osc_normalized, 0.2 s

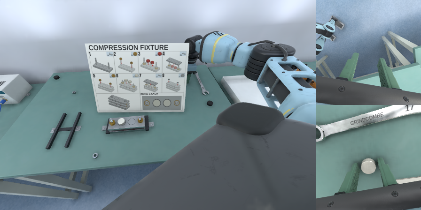R 577 -526 13, 0 -1 -100, -86 51 -1, 39. L 340 370 170, 1 0 -100, 88 48 0, 41. Base. Head -34 50. Camera 183 -44 473, 53 -37 -76, -57 -82 0

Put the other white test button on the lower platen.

[0.000, 0.000, 0.000, 0.000, 0.000, 0.000, 0.98, 0.000, 0.000, 0.000, 0.000, 0.000, 0.000, 0.25, 0.000, 0.000, 0.000, 0.000, 0.000]
